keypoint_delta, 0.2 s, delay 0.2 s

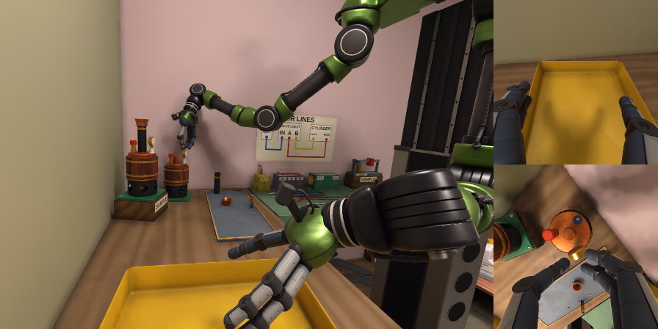R -261 122 1054, -9 100 4, 32 -1 95, 18, tips 0 -17 146, 12 22 147, -12 14 147. L 3 212 294, -81 58 -9, -9 3 100, 126, tips 0 75 145, 12 -74 147, -12 -74 147. Base. Camera 361, 1 18 98, 100 -6 0

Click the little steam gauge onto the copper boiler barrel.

R490500506523502501519502484t500504500i500491500m500496499 L500500500 B500500500
